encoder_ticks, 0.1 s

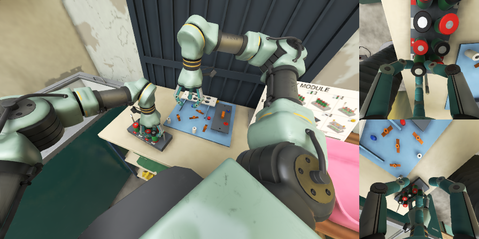R joints 113 65 -94 120 -117 123 63, 391 -331 1065, 0 0 -100, -64 77 0, 47, tips 0 -32 146, 27 16 147, -27 16 146. L joints 97 -14 -107 71 -103 91 21, 448 -164 912, -2 2 -100, 82 -57 -3, 26, tips 0 20 146, 18 -10 146, -18 -10 146. Torso joints 358. Base. Head -37 47. Camera 90 -52 1392, 54 -41 -73, -60 -80 0
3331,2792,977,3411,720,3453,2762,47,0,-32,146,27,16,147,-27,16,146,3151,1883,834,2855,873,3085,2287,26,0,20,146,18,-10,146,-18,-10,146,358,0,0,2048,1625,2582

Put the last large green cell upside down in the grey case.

3331,2792,976,3411,720,3453,2762,48,0,-31,147,28,16,147,-28,15,146,3129,1881,823,2851,862,3068,2296,11,0,5,138,-2,1,134,3,3,134,358,0,0,2048,1626,2581
